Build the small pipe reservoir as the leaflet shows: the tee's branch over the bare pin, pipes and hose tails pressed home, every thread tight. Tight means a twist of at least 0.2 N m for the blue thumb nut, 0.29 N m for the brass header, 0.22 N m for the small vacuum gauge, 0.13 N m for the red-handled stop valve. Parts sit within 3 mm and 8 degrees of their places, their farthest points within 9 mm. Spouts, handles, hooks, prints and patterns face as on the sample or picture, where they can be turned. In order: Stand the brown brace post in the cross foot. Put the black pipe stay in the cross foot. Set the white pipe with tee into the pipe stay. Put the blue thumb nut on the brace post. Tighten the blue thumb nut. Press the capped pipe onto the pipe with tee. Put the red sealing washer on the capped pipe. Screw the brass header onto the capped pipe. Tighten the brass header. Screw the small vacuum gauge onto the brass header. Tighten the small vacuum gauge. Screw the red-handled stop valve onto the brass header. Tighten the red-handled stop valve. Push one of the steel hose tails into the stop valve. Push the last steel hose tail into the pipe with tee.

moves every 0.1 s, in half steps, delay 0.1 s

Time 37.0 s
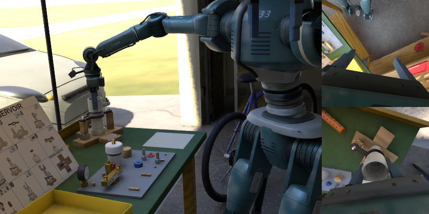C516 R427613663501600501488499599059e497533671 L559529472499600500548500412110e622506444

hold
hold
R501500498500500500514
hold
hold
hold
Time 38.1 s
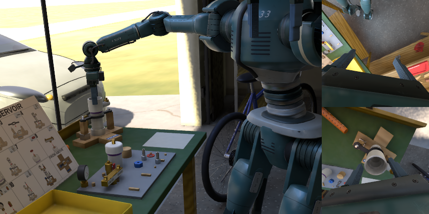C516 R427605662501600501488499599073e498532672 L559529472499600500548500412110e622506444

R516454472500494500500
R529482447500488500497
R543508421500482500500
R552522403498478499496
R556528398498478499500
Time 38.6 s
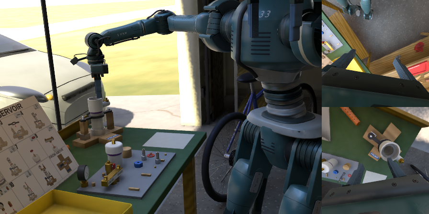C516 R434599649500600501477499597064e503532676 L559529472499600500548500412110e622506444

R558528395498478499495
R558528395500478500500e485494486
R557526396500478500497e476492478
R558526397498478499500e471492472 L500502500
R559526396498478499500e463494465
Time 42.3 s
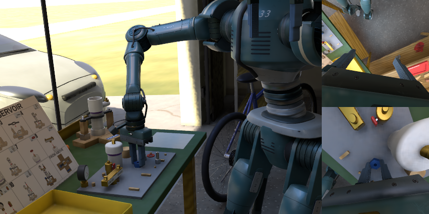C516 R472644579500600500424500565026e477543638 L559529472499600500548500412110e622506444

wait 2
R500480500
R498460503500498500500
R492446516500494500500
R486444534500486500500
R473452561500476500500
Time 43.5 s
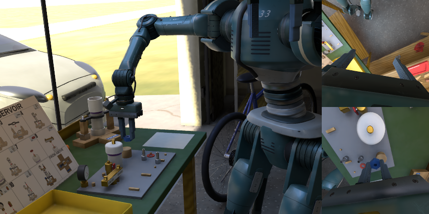C516 R462626602501600500407501538026e489534662 L559529472499600500548500412110e622506444

R440468594502456501500
R429466590500456500500
R420466582500456500500
R412466574501456503500
R408466570502456501500
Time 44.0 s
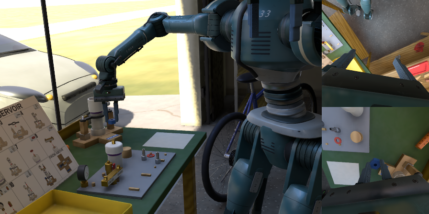C516 R445617627501600500400501500026e497533671 L559529472499600500548500412110e622506444

R409468565502456501500
R411470562502458501500
R420474555502462501500
R437490543502470501500
R457508530502480501500
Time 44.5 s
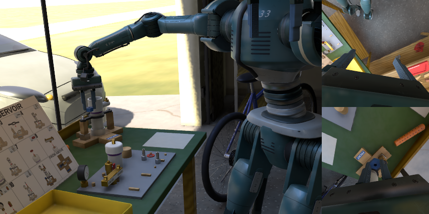C516 R422609644502600500407502463026e490532664 L559529472499600500548500412110e622506444

R478522517502490501500
R491526506
R497518501
hold
hold
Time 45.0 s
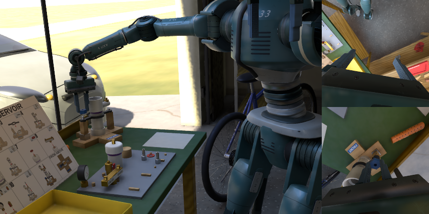C516 R416613648501600501411502454026e486535658 L559529472499600500548500412110e622506444

hold
hold
R499506502
R496512502499498502500
R494516501
R497518501
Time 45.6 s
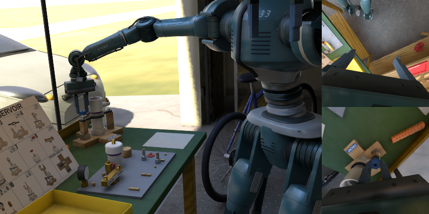C516 R415614648501600500411501454026e486536657 L559529472499600500548500412110e622506444

R500518500
R500516500
R500514500
R500512500
R498510499
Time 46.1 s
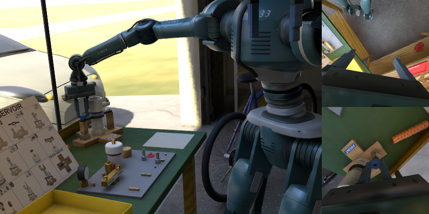C516 R415618648501600500411501454026e485538656 L559529472499600500548500412110e622506444

R498510499500502500500
R498510499500514500500
R500510500500528500500e497498498
R500510500500534500500e501494498
R500510500500534500500
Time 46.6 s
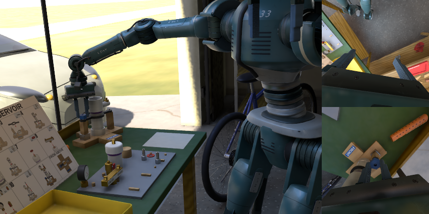C516 R415618648501600501406501466026e484538655 L559529472499600500548500412110e622506444

R500510500500522500500
hold
hold
R500508500500524500500
R500504500500550500500
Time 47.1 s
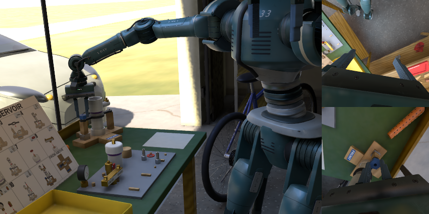C516 R415618648501600501402501480026e484537655 L559529472499600500548500412110e622506444

R500504500500578500500
R500504500500600500500
R500504500500612500500
R500504500500614500500
R500504500500614500500
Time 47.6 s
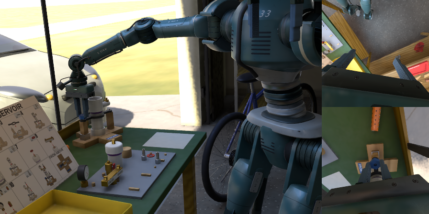C516 R415618648501600500418501557026e484537655 L559529472499600500548500412110e622506444

R500504500500616500500e497494498
R500504500500616500500
R501504498501614498500
R501504498501614498500
R500504500500614500500
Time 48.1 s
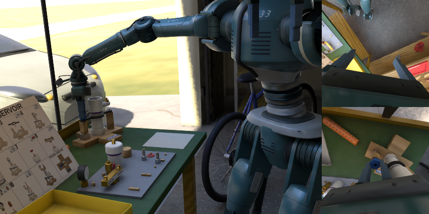C516 R415618648501600501508499600026e484536655 L559529472499600500548500412110e622506444

R502504501500614500500
R500504500498614499500
R500504500499614497500
R501504498499614497500
R501504498500614500500
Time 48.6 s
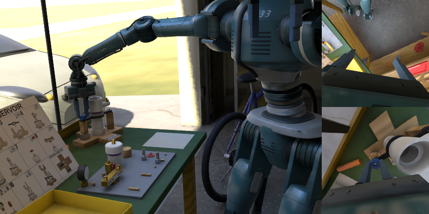C516 R415618648501600501589499545026e484535655 L559529472499600500548500412110e622506444

R503504499498616499500
R500504500498616499500
R501504498498614499500
R501504498498612499500
R501504498498610499500
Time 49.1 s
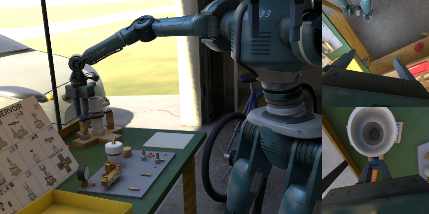C516 R415618648500600501584500446026e484535654 L559529472499600500548500412110e622506444

R500504500498594499500
R501504498498568499500
R501504498498536499500
R501504498498514499514
hold
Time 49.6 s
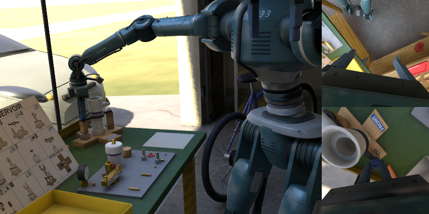C516 R415618648501600501538501407026e484535654 L559529472499600500548500412110e622506444

hold
hold
hold
hold
R500498500500476500500
R500498500500448500500
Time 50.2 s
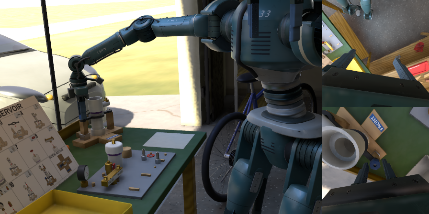C516 R415619648501600501537500407040e484535654 L559529472499600500548500412110e622506444

R502498501500418500500
R501500503499394502500
R500500500499384502500
R500500500500380500500
R498500499502380501500
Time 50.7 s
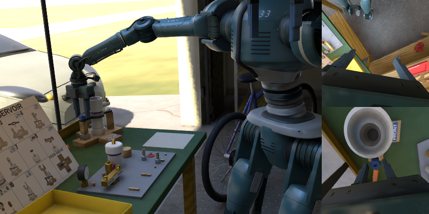C516 R415618648501600500591499459040e484536655 L559529472499600500548500412110e622506444

R500502500502380501500
R500500500500380500500
R500500500500382500500
R500500500499380502500
R500500500499380502500
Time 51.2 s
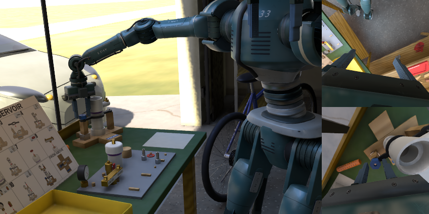C516 R415618648501600501579499562040e485537655 L559529472499600500548500412110e622506444

R500500500500382500500e499496497
R500500500500380500500
R498500499500380500500
R500500500500380500500
R500500500499380502500
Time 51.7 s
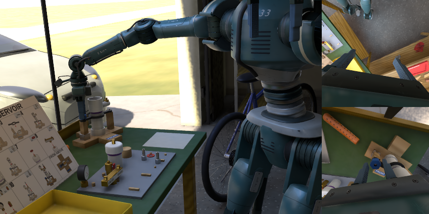C516 R415618648501600501481500598040e485537655 L559529472499600500548500412110e622506444

R500500500499380502500
R500500500500380500500
R500500500502380501500
R500502500500382500500
R500500500500380500500
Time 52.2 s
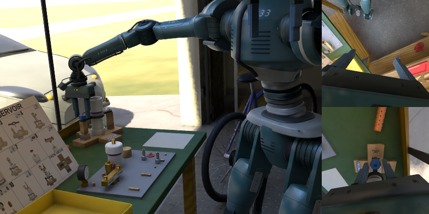C516 R415618648501600501404501528040e485539656 L559529472499600500548500412110e622506444

R500500500500380500500e498498499
R500500500499384502500
R500498500499404502500
R502500501500430500500
R500500500500462500500
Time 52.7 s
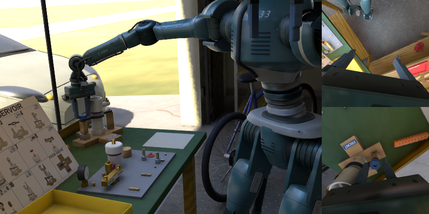C516 R415618648501600500426501433040e485539657 L559529472499600500548500412110e622506444

R500500500500488500460
R500500500
hold
hold
hold
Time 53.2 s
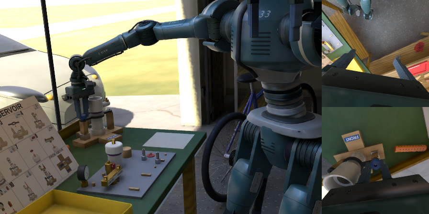C516 R415618648501600500438501421026e486539657 L559529472499600500548500412110e622506444

hold
hold
R500502500500524500500
R500504500500552500500
R500504500501582498500
R500504500501606498500
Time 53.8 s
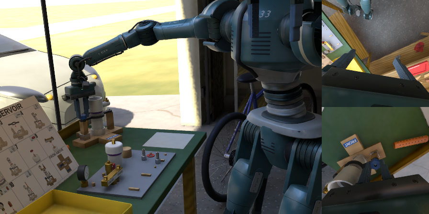C516 R415618648501600501420501439026e485539657 L559529472499600500548500412110e622506444

R500504500500616500500e495494497
R502504501498620499500
R502504501498620499500
R500504500498618499500
R500504500499620497500
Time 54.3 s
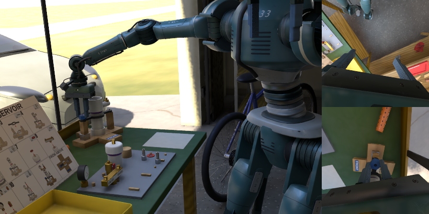C516 R415618648500600501408500540026e485538656 L559529472499600500548500412110e622506444

R501504498499620497500
R503504499500618500500
R503504499500618500500
R503504499498620499500e497496498
R501504498498618499500
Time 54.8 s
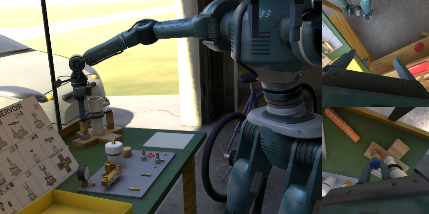C516 R415618648500600501493499600026e485538656 L559529472499600500548500412110e622506444

R501504498498618499500
R501504498498620499500
R501504498498620499500
R501504498498618499500
R501504498498620499500e498492496
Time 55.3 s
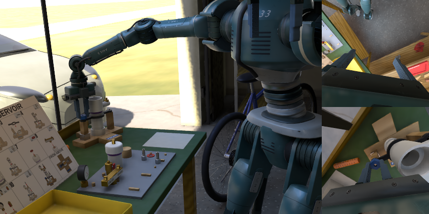C516 R415618648501600501585499553026e485537656 L559529472499600500548500412110e622506444

R501504498498620499500
R499504497498620499500
R499504497498620499500
R499504497500618500500
R499504497500616500500
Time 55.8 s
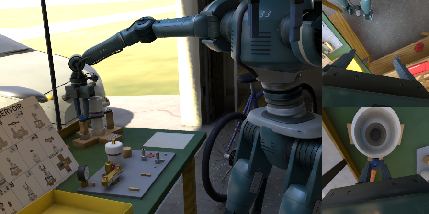C516 R415618648501600501586500450026e484536655 L559529472499600500548500412110e622506444

R498504499500594500500
R500504500498568499500
R500504500500538500500
R500504500500514500514
hold
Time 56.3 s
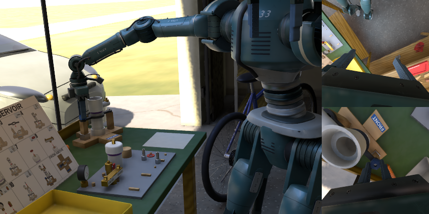C516 R415618648501600501540501408026e484536654 L559529472499600500548500412110e622506444

hold
R498500499499500502500
hold
hold
hold
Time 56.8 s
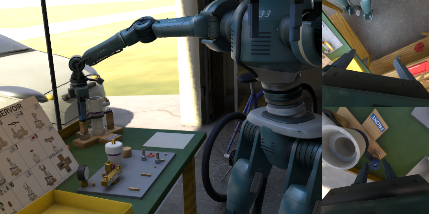C516 R415619648501600501539500408040e484536655 L559529472499600500548500412110e622506444

R500498500500476500500
R502498501500448500500
R502498501500416500500
R500500500500394500500e501496498
R498500499500384500500
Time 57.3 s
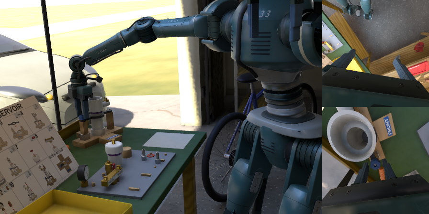C516 R415618648501600500576500435040e484536655 L559529472499600500548500412110e622506444

R498500499500382500500
R500500500500380500500
R502500501499380502500
R500500500501380503500
R500500500502380501500
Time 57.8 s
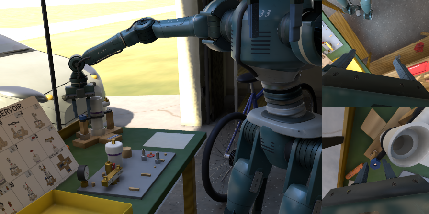C516 R415618648501600500593499536040e484537655 L559529472499600500548500412110e622506444

R500500500500380500500
R500500500500380500500
R500500500500380500500
R500500500500380500500e497500498
R500500500499380502500
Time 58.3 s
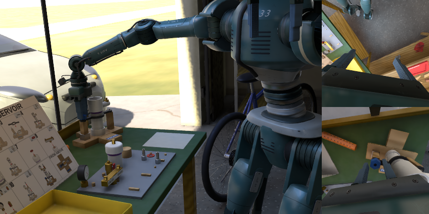C516 R416618648501600501511499599040e485538656 L559529472499600500548500412110e622506444

R498500499499382502500
R500500500500382500500
R500500500500380500500
R500500500500380500500
R500502500499380502500e500498500
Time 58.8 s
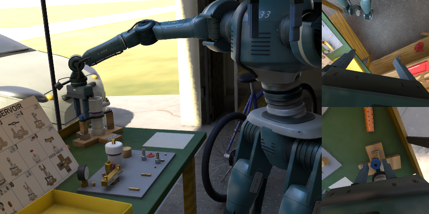C516 R415618648501600500417501556040e485539656 L559529472499600500548500412110e622506444

R499500502499380502500
R500500500500380500500
R500500500502380501500
R500500500500384500500
R502500501500404500500
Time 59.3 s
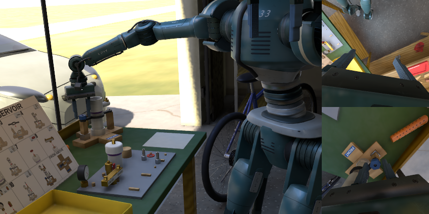C516 R415618648501600501412501452040e485539656 L559529472499600500548500412110e622506444

R500500500500430500500
R500500500500462500500
R500500500500486500460
hold
hold
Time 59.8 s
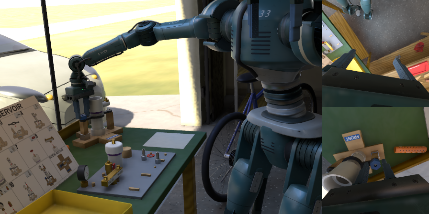C516 R415619648501600501441501420033e485539656 L559529472499600500548500412110e622506444

hold
hold
hold
R500502500500524500500
R500502500500552500500
R500504500500582500500
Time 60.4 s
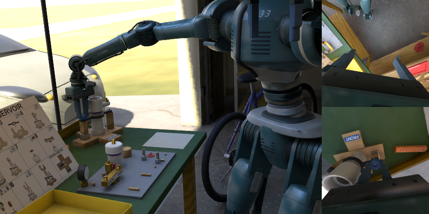C516 R415619648501600501435501424026e485539656 L559529472499600500548500412110e622506444

R500504500500604500500e497496498
R500504500500614500500
R500504500500618500500
R500504500500618500500
R500504500498616499500
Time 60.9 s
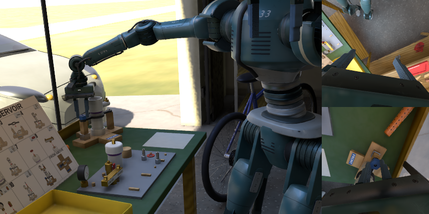C516 R415619648501600501400501505026e485539656 L559529472499600500548500412110e622506444

R500504500498616499500
R500504500501616498500e499492494
R501504498501618498500
R503504499498618499500
R503504499498616499500
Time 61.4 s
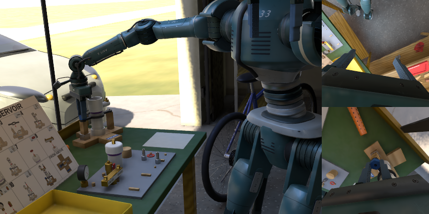C516 R415619648501600501456499590026e485538655 L559529472499600500548500412110e622506444

R501504498499616497500
R501504498499616497500
R501504498498616499500
R501504498498618499500
R501504498498618499500e496492495
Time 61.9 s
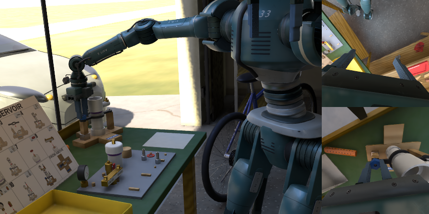C516 R415619648500600501557499582026e485538656 L559529472499600500548500412110e622506444

R501504498498616499500
R501504498498616499500
R501504498498616499500
R501504498498616499500
R499504497498618499500
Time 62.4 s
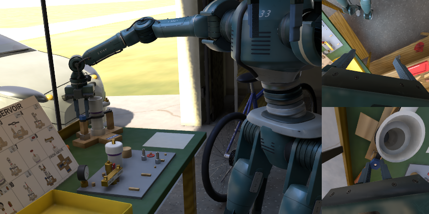C516 R415619648501600501599499490026e484536655 L559529472499600500548500412110e622506444

R499504497498612499500
R499504497500592500500
R501504498500568500500
R501504498499536502500
R500504500497512501514
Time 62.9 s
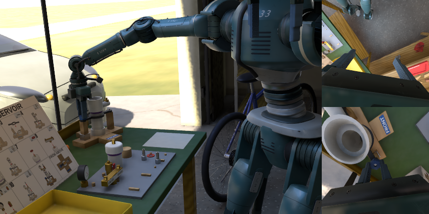C516 R415619648501600501554500416026e484536654 L559529472499600500548500412110e622506444

R498504499498502499500
hold
R500500500
hold
hold
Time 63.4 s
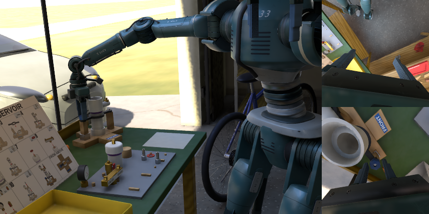C516 R415619648501600501549500413040e484536654 L559529472499600500548500412110e622506444

hold
R500498500500476500500
R500496500500448500500
R500498500499416502500
R500500500499394502500e497498501
